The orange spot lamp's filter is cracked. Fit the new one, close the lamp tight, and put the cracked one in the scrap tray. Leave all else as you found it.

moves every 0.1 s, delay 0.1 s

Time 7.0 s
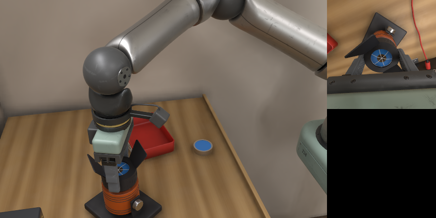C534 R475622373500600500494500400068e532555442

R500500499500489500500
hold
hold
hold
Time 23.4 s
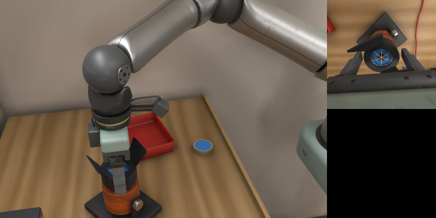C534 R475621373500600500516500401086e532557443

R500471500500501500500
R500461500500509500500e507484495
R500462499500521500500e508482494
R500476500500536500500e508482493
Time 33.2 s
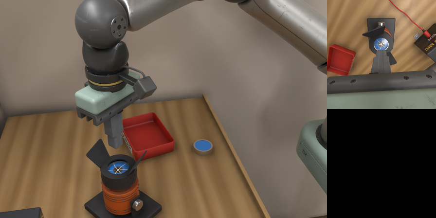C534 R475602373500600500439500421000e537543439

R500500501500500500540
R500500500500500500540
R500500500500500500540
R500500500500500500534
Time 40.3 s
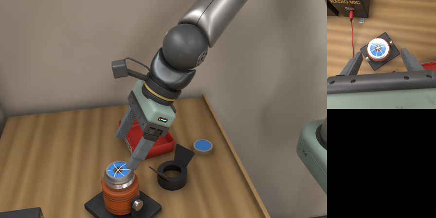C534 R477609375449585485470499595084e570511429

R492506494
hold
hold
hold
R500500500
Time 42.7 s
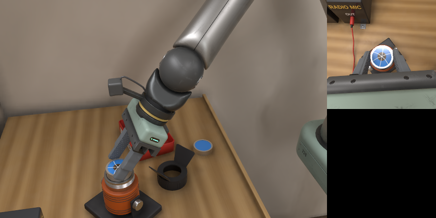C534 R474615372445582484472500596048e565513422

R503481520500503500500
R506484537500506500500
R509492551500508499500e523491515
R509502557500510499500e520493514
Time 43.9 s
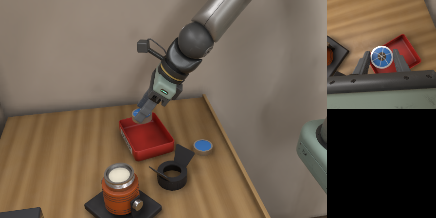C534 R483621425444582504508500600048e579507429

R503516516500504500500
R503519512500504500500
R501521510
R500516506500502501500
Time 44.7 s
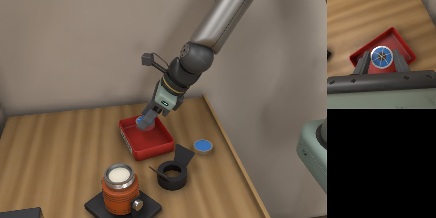C534 R484631432443582509514500599048e572512436

R499512500
R499524500
R499525501
R500520500
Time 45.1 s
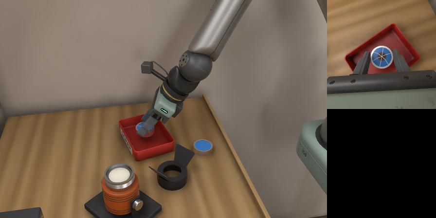C534 R483638433444582509514500599048e569516441

R500514500
R500509500
hold
hold
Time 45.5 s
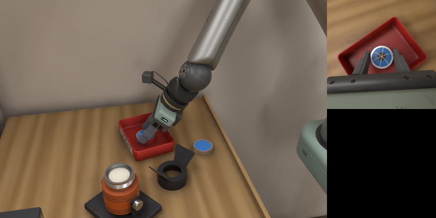C534 R483643433443582508514500599048e564521448

R500501500500500500500
hold
hold
R500501500500500500510
hold
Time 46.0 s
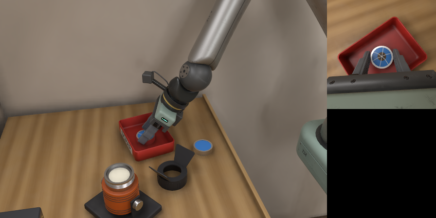C534 R483643433443582508514500599048e564521448

hold
hold
R500498500
R500489500
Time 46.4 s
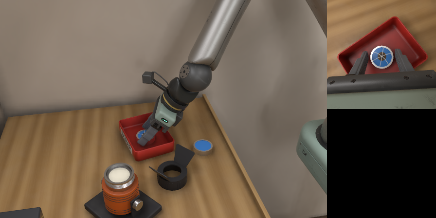C534 R483644433443582508514500599058e564521448

R503479499500498499500
R517475494501490497500
R533477490502480495500
R547484487501470494500
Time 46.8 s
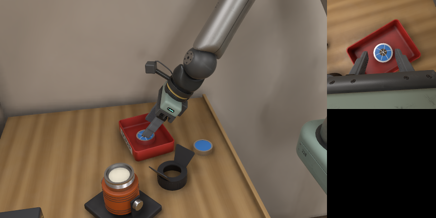C534 R489635431445583503504499600058e571514441

R554493484501465494500
R553500485500466496500
R548504485499469498500e525498517
R539509488499475499500
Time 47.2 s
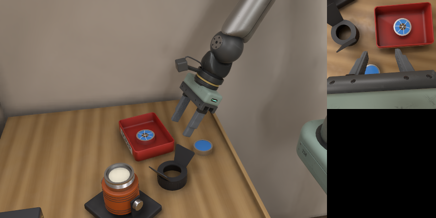C534 R511632424455587479456499590058e588508442

R528513490499482500500
R517512495498489500500
R508506498
R502502499500499500500
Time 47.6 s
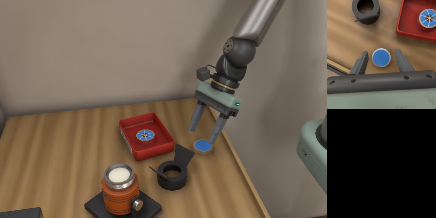C534 R521637421461586468436500577058e592510450

R500500500
hold
hold
R500505500500500500510
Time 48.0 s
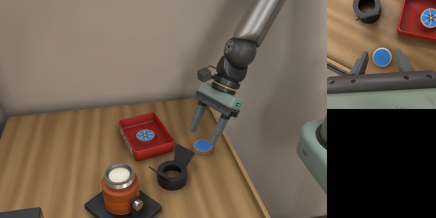C534 R522637420462587468436500577058e592510451

R500510500
R500514500
R500515500
R500513500
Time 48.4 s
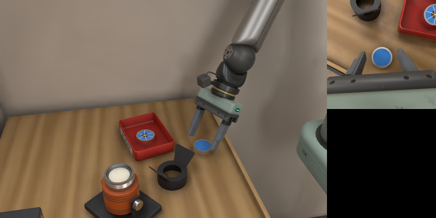C534 R522641420462587468436500577068e590513457

R500509500
R500504500
R500501500
hold
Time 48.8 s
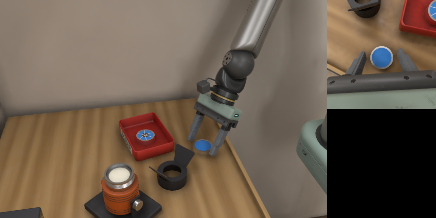C534 R522645420462587468436500577068e587518463

hold
R500500500500500500460
R500500500500500500460
R500500500500500500460
R500500500500500500490
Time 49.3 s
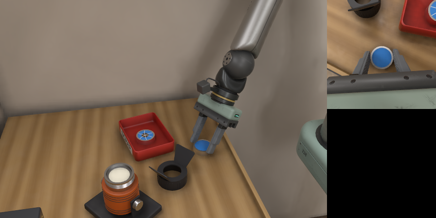C534 R522645420462587468436500577048e587518463

R500497500500500500490
R500491500500500500490
R494482499498504502500
R483473498496512506500
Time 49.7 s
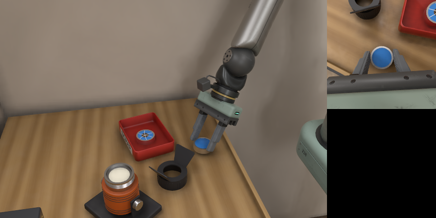C534 R521642420461586468436500577048e588516461

R473466494494516508500
R466462485494516509500e513507516
R463464475496514508500e498505507
R464468468497510506500e485499493
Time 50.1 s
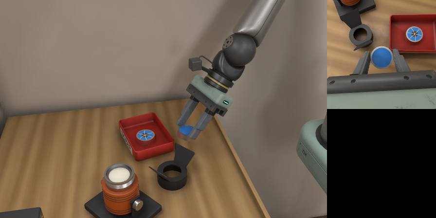C534 R509627416445579473456500590048e596516463

R464473464498507504500e478493477
R465477461499505502500e476489464
R467480459500503500500e476487455
R468481458501502499500e475491458
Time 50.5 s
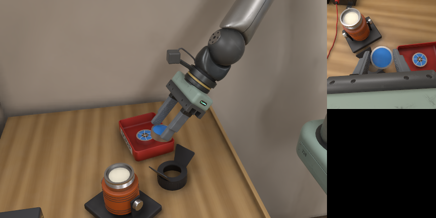C534 R493616400439576477465500594048e587513454

R467484457501502498500e469504477
R468488456502502496500e460517495
R471496460503502492500
R476504465503504488500
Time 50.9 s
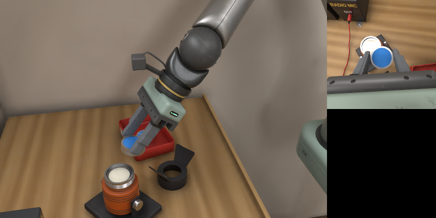C534 R479610381442579481468499595048e573514443

R484511476503504489500
R494515490502502495500
R499512499
R501505501500500500500
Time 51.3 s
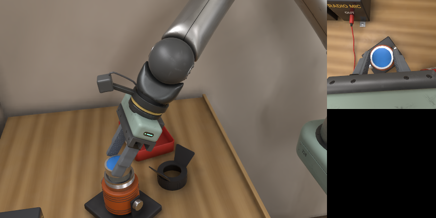C534 R473615372452587486472500596048e557524440

R500501500
hold
hold
R500501500
R501503500
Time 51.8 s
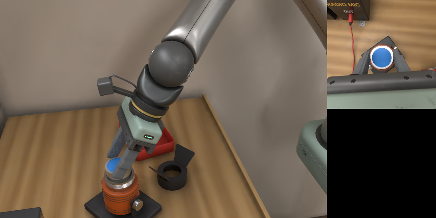C534 R473615372452587486472500596048e556524440

R501505500
R500505500
R500506500
R500506500
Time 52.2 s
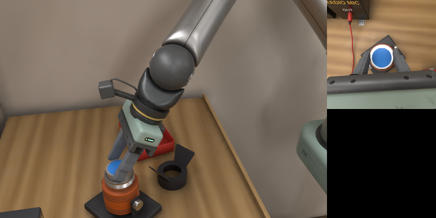C534 R473617372452587486472500596048e555524440

R500506500
R500506500
hold
hold
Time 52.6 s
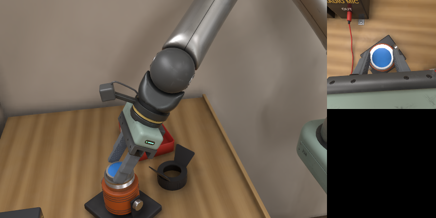C534 R473618372452586486472500596048e555524439

R500504500
R500501500
hold
hold
R500501500500500500538
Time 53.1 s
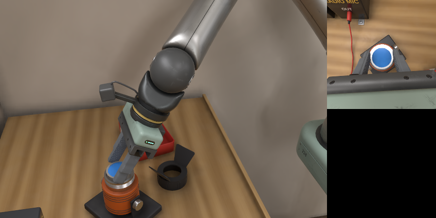C534 R473618372452586486472500596048e555524439

hold
hold
hold
R500498500e499502504
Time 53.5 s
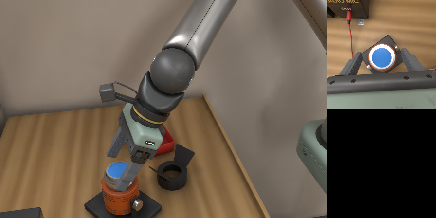C534 R473619372452586486472500596086e555524439

R500491500
R502484503501498499500
R515484513508488495500
R530489524515476491500e512502527
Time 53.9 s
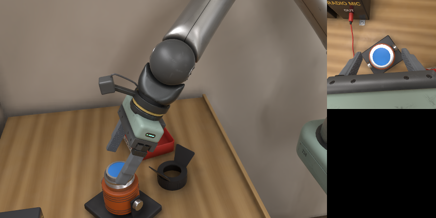C534 R474614373454587486468498595086e556524441

R539500531519465487500e507511535
R542511534520458484500e500519535
R542521534517454482500e494525533
R540526531514456482500e490528528
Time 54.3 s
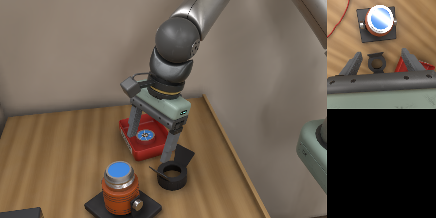C534 R491615387478597493422487561086e560528454

R528528522509466485500
R516526512505478489500
R507517505503489494500
hold
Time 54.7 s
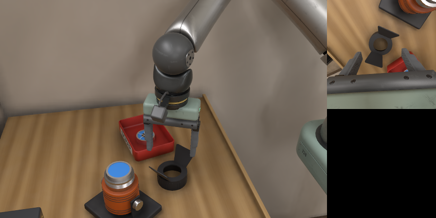C534 R502626395500600500402500520086e555538463

hold
hold
R500514500
R500529500
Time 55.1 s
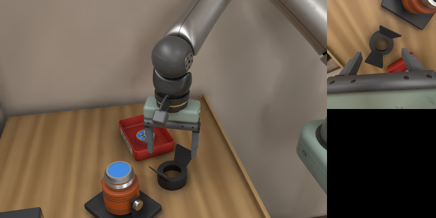C534 R502627395500600500402500519086e554539463

R500537500e487517502
R500536500
R500528500
R500517499
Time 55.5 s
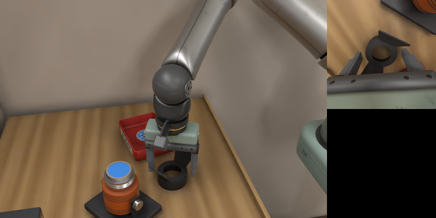C534 R502643395500600500402500519086e549545463

R501507500
hold
hold
hold
R499500500499500500460
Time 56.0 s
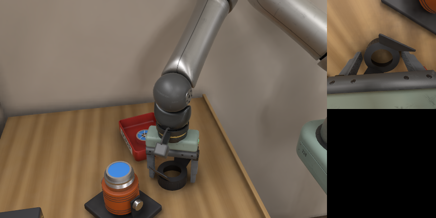C534 R502646395500600500402500519086e547547462

R500500500499500500460
R500500500500500500460
R500500500501500500490
R500496500500500500490
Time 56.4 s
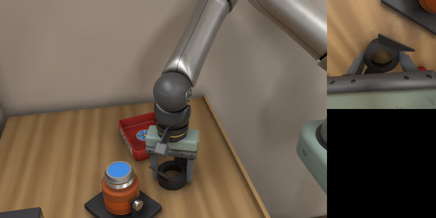C534 R502646395500600500402500519068e547547463

R500490501500500500490
R499478500500494501500e507493503
R497464498500485500500e509492505
R493454494500474500500e506494502
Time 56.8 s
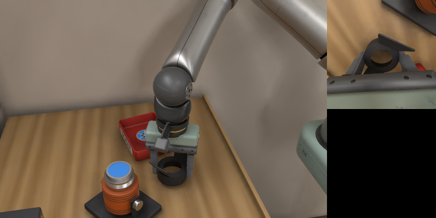C534 R502641395500600500401500515068e549545463

R486450488500464500500e500498497
R477452481500458500500e489505489
R469458474500455500500e477512480
R463470468500456500500e469516470
